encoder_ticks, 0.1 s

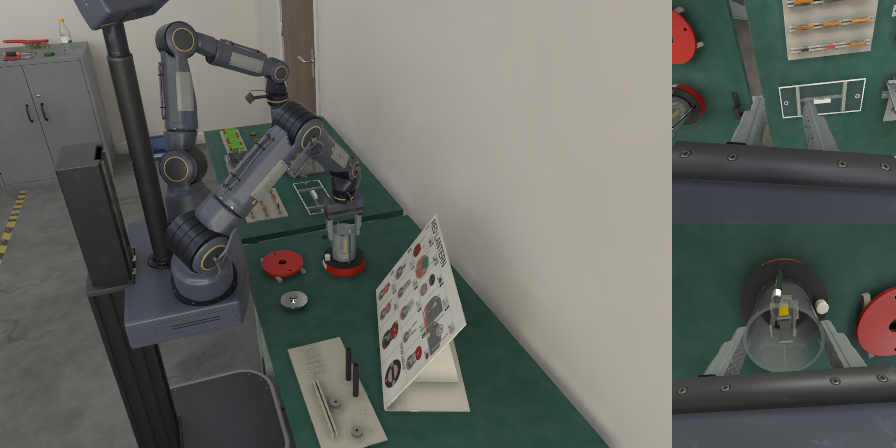R joints -28 60 0 83 -23 49 -46, 487 41 118, 0 0 -100, -100 -1 0, 76. L joints -22 7 -42 102 -15 66 -26, 380 372 308, 0 0 -100, 20 98 0, 40. Torso joints 585. Base. Camera 59 -1211 983, 26 81 -53, 95 -31 -1
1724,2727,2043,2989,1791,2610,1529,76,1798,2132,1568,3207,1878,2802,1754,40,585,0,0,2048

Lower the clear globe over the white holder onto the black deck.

1724,2728,2043,2989,1791,2610,1529,86,1797,2131,1568,3207,1878,2802,1755,40,585,0,0,2048
